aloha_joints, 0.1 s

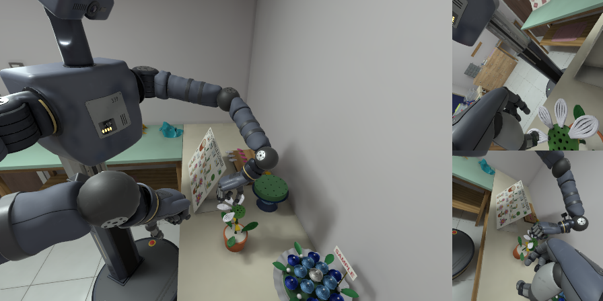R joints 86 62 -85 112 115 -65 -46, 441 -179 404, 0 1 -100, 0 100 1, 17, tips 15 24 124, 16 69 125, 6 43 74, -10 40 66, -21 39 60. L joints 82 21 -103 68 127 -87 -130, 495 77 263, 2 -18 -98, 97 23 -2, 20, tips 14 -22 124, 15 -72 126, 6 -43 74, -10 -40 66, -21 -39 60. Torso joints 874. Base. Camera 664 -408 802, -30 79 -53, 92 38 5
[1.436, 0.369, -1.795, 1.179, 2.214, -1.515, -2.260, 0.21, 0.014, -0.022, 0.124, 0.015, -0.072, 0.126, 0.006, -0.043, 0.074, -0.010, -0.040, 0.066, -0.021, -0.039, 0.060, 1.506, 1.090, -1.478, 1.959, 2.007, -1.131, -0.796, 0.18, 0.015, 0.024, 0.124, 0.016, 0.069, 0.125, 0.006, 0.043, 0.074, -0.010, 0.040, 0.066, -0.021, 0.039, 0.060, 0.874, 0.000, 0.000, 0.000]

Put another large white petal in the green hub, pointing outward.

[1.451, 0.523, -1.797, 1.351, 2.231, -1.323, -2.047, 0.21, 0.015, -0.023, 0.124, 0.015, -0.072, 0.126, 0.006, -0.043, 0.074, -0.010, -0.040, 0.066, -0.021, -0.039, 0.060, 1.508, 1.090, -1.477, 1.959, 2.008, -1.134, -0.795, 0.18, 0.015, 0.024, 0.124, 0.015, 0.069, 0.125, 0.006, 0.044, 0.074, -0.010, 0.040, 0.066, -0.021, 0.039, 0.060, 0.873, 0.000, 0.000, 0.000]
